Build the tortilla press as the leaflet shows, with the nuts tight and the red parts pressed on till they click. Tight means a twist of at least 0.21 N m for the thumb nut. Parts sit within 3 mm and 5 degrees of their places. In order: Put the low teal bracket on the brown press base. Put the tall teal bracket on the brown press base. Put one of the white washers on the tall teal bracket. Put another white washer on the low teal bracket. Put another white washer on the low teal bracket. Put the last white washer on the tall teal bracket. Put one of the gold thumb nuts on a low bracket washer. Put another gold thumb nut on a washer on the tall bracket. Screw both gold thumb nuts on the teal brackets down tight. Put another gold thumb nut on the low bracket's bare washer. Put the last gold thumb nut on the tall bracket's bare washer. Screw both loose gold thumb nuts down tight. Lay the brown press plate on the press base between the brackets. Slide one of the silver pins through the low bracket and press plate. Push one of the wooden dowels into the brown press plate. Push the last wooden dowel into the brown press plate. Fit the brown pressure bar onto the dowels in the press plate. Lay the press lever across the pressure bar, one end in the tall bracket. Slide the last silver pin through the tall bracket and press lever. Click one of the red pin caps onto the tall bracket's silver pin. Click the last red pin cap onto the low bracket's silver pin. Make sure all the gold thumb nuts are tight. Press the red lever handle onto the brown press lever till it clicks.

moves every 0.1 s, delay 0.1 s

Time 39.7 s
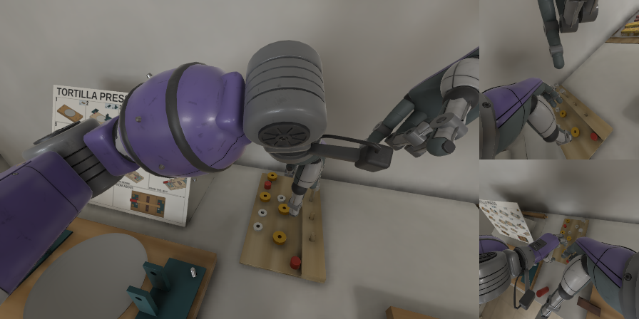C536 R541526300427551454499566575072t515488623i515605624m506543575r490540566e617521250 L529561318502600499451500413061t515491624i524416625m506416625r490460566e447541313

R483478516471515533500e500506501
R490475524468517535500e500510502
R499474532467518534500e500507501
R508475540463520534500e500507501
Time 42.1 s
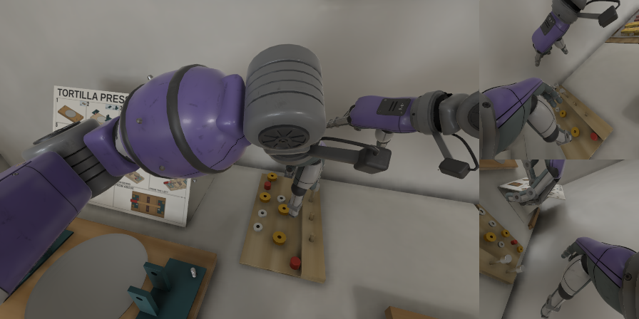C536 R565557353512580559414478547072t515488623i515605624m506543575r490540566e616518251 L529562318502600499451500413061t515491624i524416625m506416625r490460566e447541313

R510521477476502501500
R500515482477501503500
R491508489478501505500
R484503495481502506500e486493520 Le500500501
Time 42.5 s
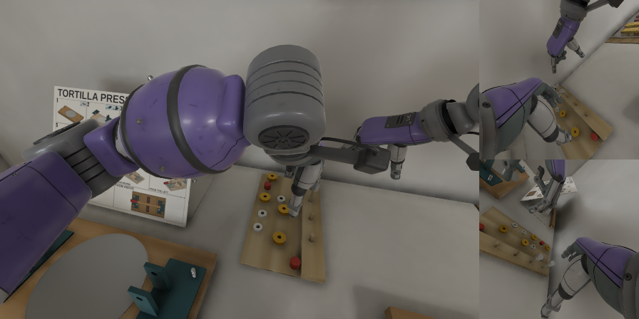C536 R568566343510596527416494553072t515488623i515605624m506543575r490540566e615518251 L529562318502600499451500413061t515491624i524416625m506416625r490460566e447541313

R481499500485502505500e485492520
R482497502488501505500e486494517
R485496502491501504500
R488497501494500503500
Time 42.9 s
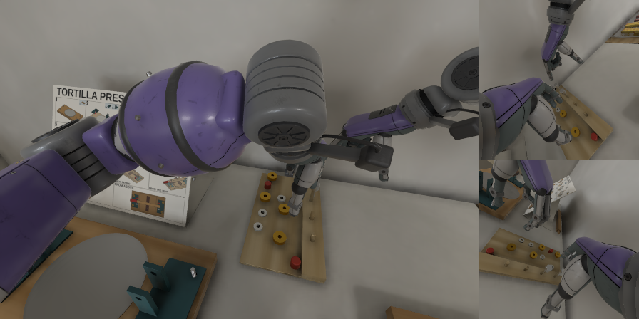C536 R559564342502600504417500556072t515488623i515605624m506543575r490540566e608514261 L529561318502600499451500413061t515491624i524416625m506416625r490460566e447540313

R491497501496500502500
R495499501
R498500501499500501500
R500500500
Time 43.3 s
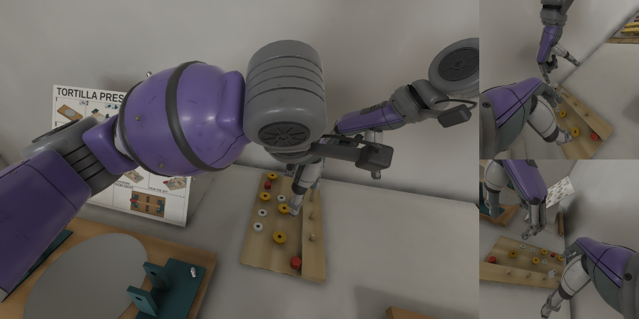C536 R557564342500600500417500556072t515488623i515605624m506543575r490540566e606514263 L529561318502600499451500413061t515491624i524416625m506416625r490460566e447540313

hold
hold
hold
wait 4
R491507501t500504501i500491502 L487500505
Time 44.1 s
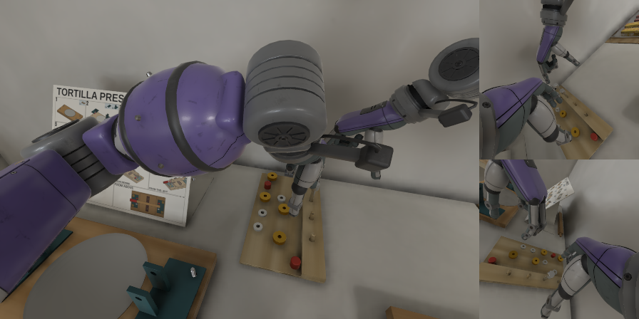C536 R557564342500600500417500556072t515488623i515605624m506543575r490540566e606514263 L529561318502600499451500413061t515491624i524416625m506416625r490460566e447540313

R481516502t500509502i500485502 L472500510
R471524504t500511501i500484497e489503514 L458500515
R464529505t500512500i500488493 L448500519
R460532506501499500500t500510496i500490485 L443500521
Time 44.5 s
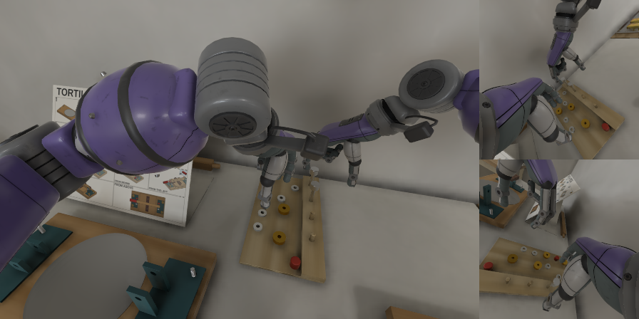C536 R545573343500600500417500556050t515500625i515587622m506543575r490540566e602516268 L512561324502600499451500413061t515491624i524416625m506416625r490460566e429541309

R458535505t500510491i501489486 L440500522
R459533505t500512483i501490490 L442500521
R462531505t500510486i501490496e476509519 L445500520
R469526504500499500500t501511491i501498499 L454500517
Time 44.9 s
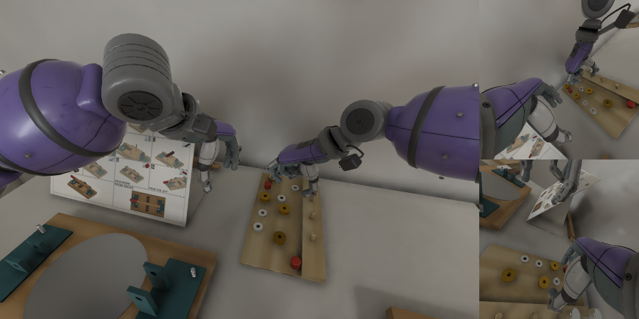C536 R529586345500600500417500555031t516513612i516575608m506543575r490540566e595521275 L490561332502600499451500413061t515491624i524416625m506416625r490460566e411541299

R478518503t501508497i500498499 L467499513
R489510501t500505499i501493498m501500498r500500499 L483500507
R497504500501500500500t500499499i500498500m500500499r501500500
Rt500501500i500499501r500500501
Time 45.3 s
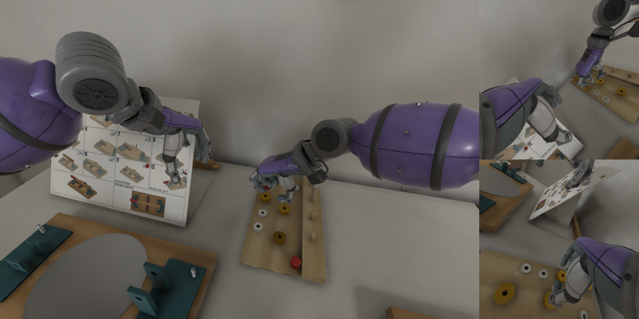C536 R521593346500600500416500554019t516522607i517568607m506543574r490540565e588524280 L478561336502600498450500413061t515491624i524416625m506416625r490460566e399539290

Rt501502500m500500501r500500501
R499501500
R496508498t500507498i501493497m500500499r500500499
R493517496t500501500i500500499m500501500r501500500
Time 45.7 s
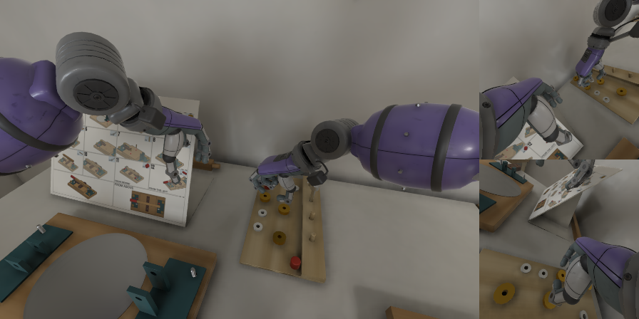C536 R521593346500600501416500554018t517523607i517569608m506543574r490540566e588524280 L478561336502600499451500413061t515491624i524416625m506416625r490460566e399539290

R492520495i500501500r501500500
R492519496m500500501r500500501
R494517497t500499500r499500500e495505503
R497515498e496505502
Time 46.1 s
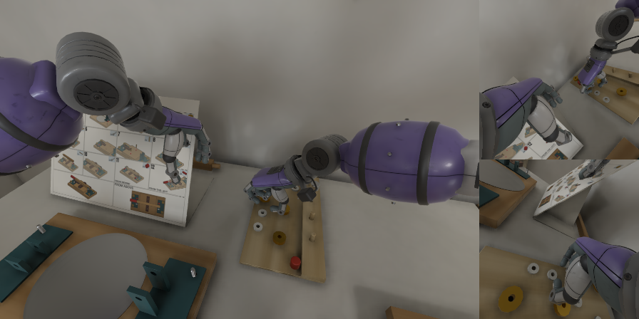C536 R517603344500600500416500554017t517524607i517569607m506544574r490540566e585528281 L478561336502600499451500413061t515491624i524416625m506416625r490460566e399539290

R499510500e498505501
R500508500e498504501
R500505500 L500500500
hold
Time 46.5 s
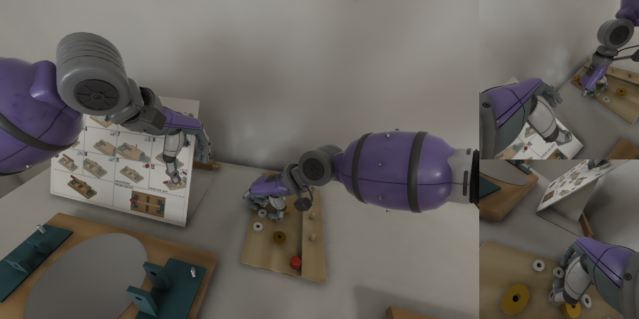C536 R517606344500600500416500554017t517524606i517569607m506543574r490540566e585530282 L478561336502600499451500413061t515491624i524416625m506416625r490460566e399540290

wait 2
Rt500505500i500495500
hold
Rt501504500
Rt501502500i501495500
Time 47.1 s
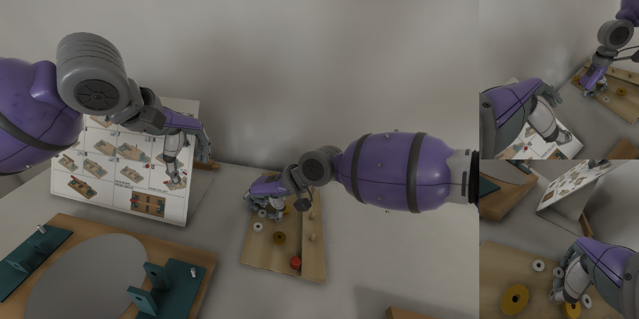C536 R517606344500600500416500554012t517528607i517566607m506543574r490540566e584530282 L478561336502600499451500413061t515491624i524416625m506416625r490460566e399540290

hold
Rt500502500i501495500
Rt500499499i500499499
Rt500502498i500498498m500500498r500500498
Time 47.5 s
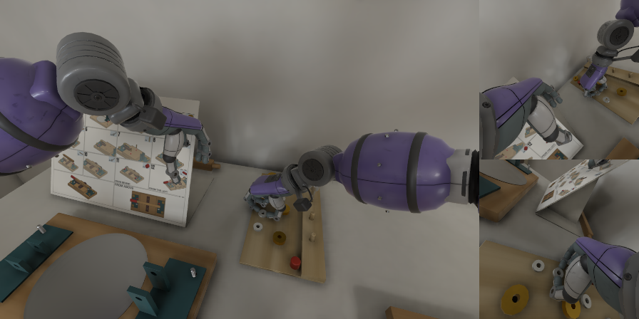C536 R517606344500600500416500554008t518529607i518562608m506543574r490540566e584530282 L478561336502600499451500413061t515491624i524416625m506416625r490460566e399540290

Ri500498498m500500497r500500497
Rt500504499i500497499m500500497
Rm500500497r500500497
Rm500500497r500500497
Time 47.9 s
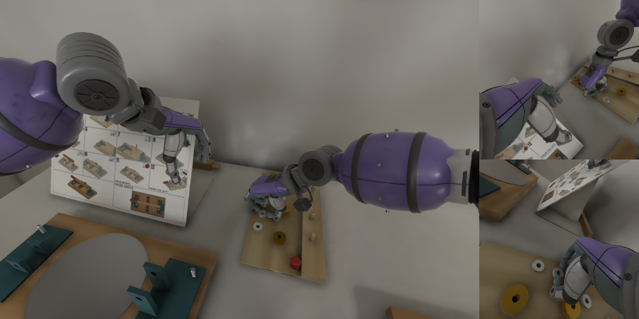C536 R517606344500600500416500554007t518530606i518562607m506543572r490540563e584530282 L478561336502600499451500413061t515491624i524416625m506416625r490460566e399540290

Ri501496499m500500497
Rm500500497r500501497 Li499499501m500501500
Lt500505500i497493501m499512496
Rm500500497r500501498 Lt501512501i495486501m499530481
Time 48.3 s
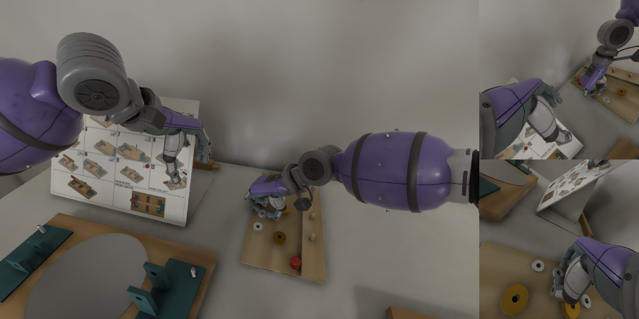C536 R517606344500600501416500554007t518531606i518562608m506543568r490540560e584530282 L478561336502600499451500413061t515491624i524416625m506416625r490460566e399540290

Lt501518499i494482498m500536462
Rm500501498r500501498 Lt500516498i494486497m501527459
hold
hold
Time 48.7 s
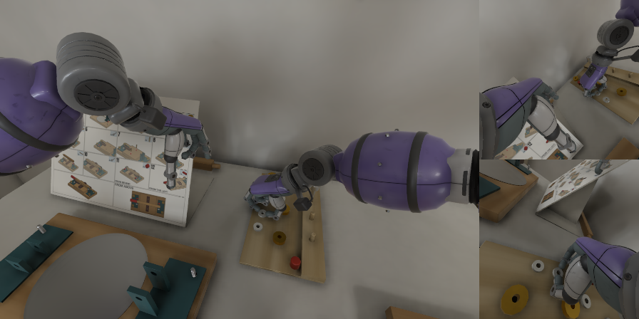C536 R517606344500600501416500554007t518531606i518562608m506544565r490542558e585530282 L478561336502600499451500413068t515508624i517397625m505454590r490460566e399540290

Lm500501494
Lm500500495
hold
hold
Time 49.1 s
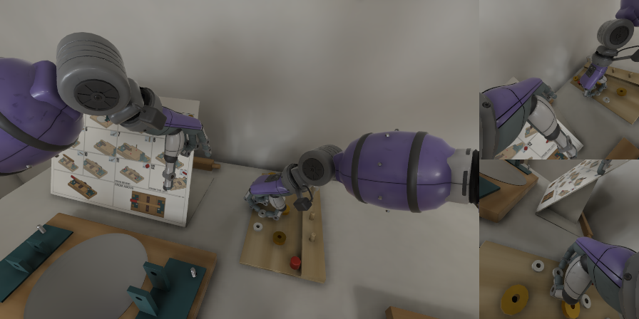C536 R517606344500600501416500554007t518531606i518562608m506544565r490542557e585530282 L478561336502600499451500413072t515512623i515394624m506457576r490460566e399540290

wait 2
R500498499 Lt500498501i499508502
R500494499 Lt500492502i499514502
R500492500 Lt500488502i500517497
R500490501 Lt500486501i500512494
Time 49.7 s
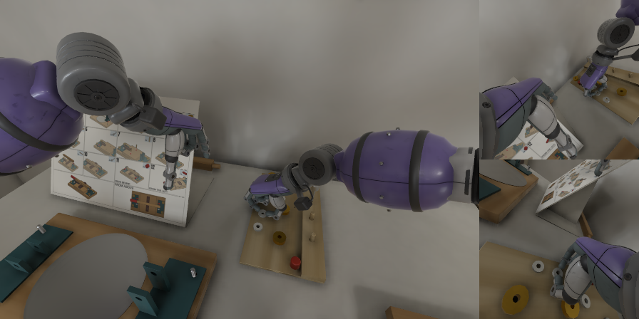C536 R517605344500600500416500554007t518531606i518562608m506544565r490542557e585528282 L478561336502600499451500413063t515508624i515405625m506457574r490460566e399540290

R500487500 Li500511486
R500481500 Li501511486
R500469500 Lt500499497i501510489
R500456500e504476496 L501501500t501495492i502510495
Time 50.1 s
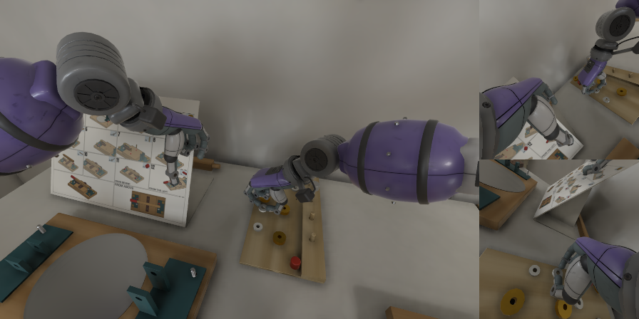C536 R517598344500600501416500554007t518531606i518562608m506544565r490542557e586524281 L478561336502600499451500413041t515496625i516422610m506457574r490460566e399540290

R500447499e503471495 L508508499t501489484i501506499
R500442500e502471494 L516516498500501500500t501489484i501504500
R500443500e500473494 L525524497t500490489
R500447500e499475494 L532531496501502501500t501491495i500501500e520516514
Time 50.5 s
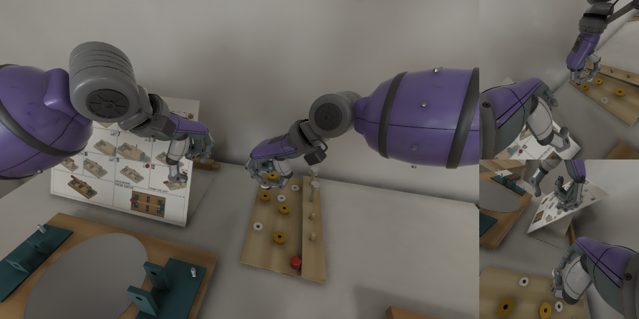C536 R517577344500600501416500554007t518531606i518562608m506544565r490542557e588514279 L481565336502600499450499413027t516485611i517430608m506457574r490460566e401541292

R500456500e498480495 L536536495501502501500t499499500i500503499
R500466500e498487497 L538537496501502500500t500493498i501511496m500500498r500500498
R500485500e498494499 L536538496500502500500t500498499i500499500m500499500r500501500
R500495501 L534533496501502500500t501497499i499497501r500500501
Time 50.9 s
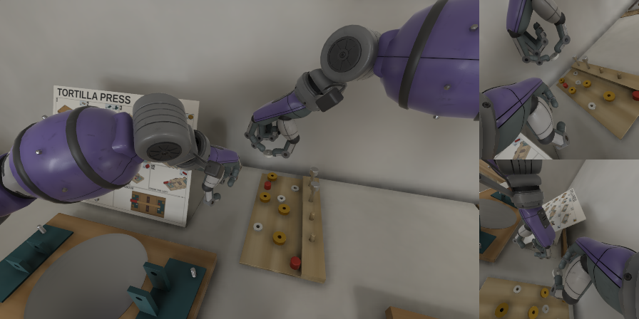C536 R517558343500600501416500554007t518531606i518562608m506544565r490542557e587506276 L496580334501600499448500415019t516479607i518434606m506457574r490460566e411550298

L527526497i499494502m500500501r500500501
L520520497501501500500
L511511498
hold
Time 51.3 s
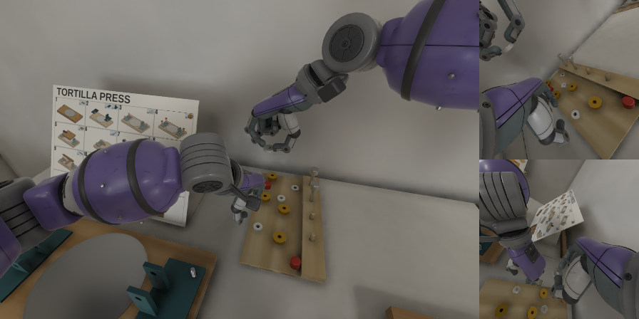C536 R517556344500600500416500554007t518531606i518562608m506544565r490542557e587505276 L509592333500600500446500416017t517476606i517431607m506457574r490460566e421558301

L500500500500500500500
hold
L500501501
L502509501
L505518501
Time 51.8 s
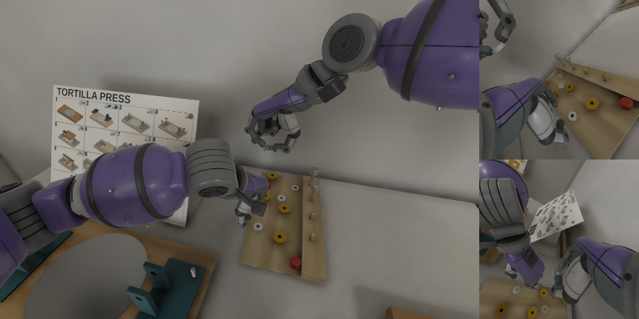C536 R517556344500600500416500554007t518531606i518562608m506544565r490542557e587505276 L510593333500600500446500416017t517476606i517431607m506457574r490460566e422558301

L507521501
L507520501
L505517500
L502514500
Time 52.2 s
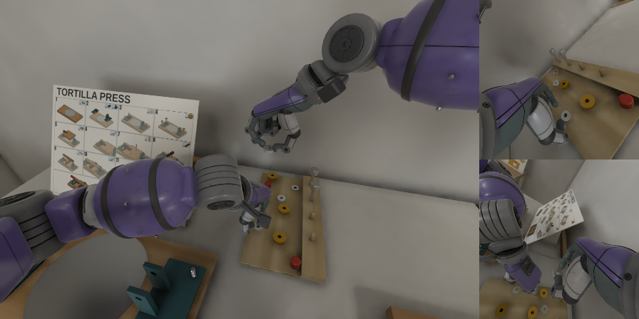C536 R517556344500600500416500554007t518531606i518562608m506544565r490542557e587505276 L512601333500600500446500416017t517476606i517431607m506457574r490460566e424563300

L501512500
L500509500
L500505500
hold
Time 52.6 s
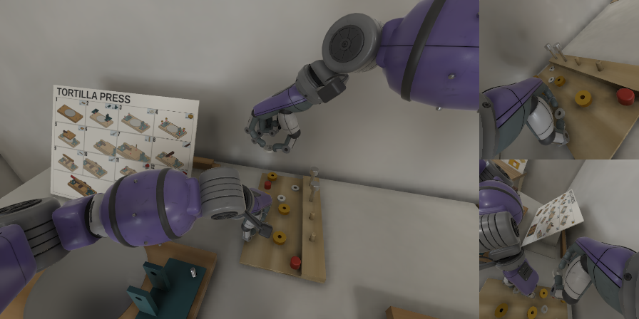C536 R517556344500600500416500554007t518531606i518562608m506544565r490542557e587505276 L513606333500600500446500416017t517476606i517431607m506457574r490460566e425565299

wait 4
Li500500501
hold
hold
Lt501496500i501505500
hold
Lt500496500i500505500
Lt500497500i500505500
